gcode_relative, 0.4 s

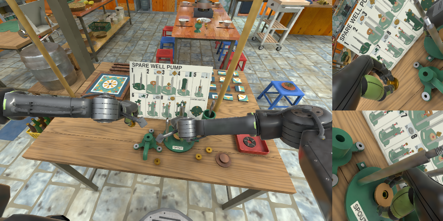R 488 3 42, 8 -18 -98, 89 45 -1, 51, tips 15 13 124, 24 79 126, 6 78 125, -10 43 56, -22 42 51. L 445 210 157, 5 17 -98, -98 18 -2, 5, tips 15 -37 124, 23 -57 125, 6 -57 125, -10 -43 56, -22 -42 51. Base. Camera 102 12 628, 67 9 -74, 14 -99 0

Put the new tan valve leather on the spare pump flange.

T1 G91 G1 X-4.0 Y0.3 Z20.9 A0.0 B0.0 C0.0 S75.4
T1 M100 (thumb) 0.7 -13.4 0.1
T1 M100 (index) 0.2 15.0 0.1
T1 M100 (middle) 0.0 15.0 0.2
T1 M100 (ring) 0.1 -2.5 2.5
T1 M100 (little) -0.6 0.8 2.4
T2 G91 G1 X0.0 Y0.0 Z0.0 A0.0 B0.0 C0.0 S0.0
